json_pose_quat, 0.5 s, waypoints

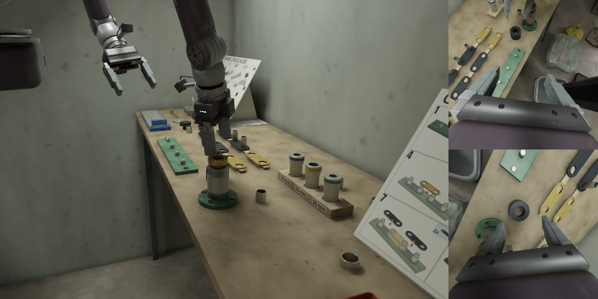R 465 -259 111, 25 15 -96, 86 41 29, 75. L 403 32 219, 7 -68 -73, -99 1 -10, 94. Base. Camera -12 -846 347, 61 72 -32, 76 -65 0
{"right": {"position": [0.465, -0.259, 0.111], "rotation": [0.068, 0.527, 0.837, 0.132], "gripper": 0.075}, "left": {"position": [0.403, 0.032, 0.219], "rotation": [0.224, 0.641, -0.674, 0.289], "gripper": 0.094}, "base": [0.000, 0.000, 0.000]}

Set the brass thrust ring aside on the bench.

{"right": {"position": [0.441, -0.287, 0.137], "rotation": [0.046, 0.819, 0.508, 0.264]}, "left": {"rotation": [0.223, 0.641, -0.674, 0.290]}}
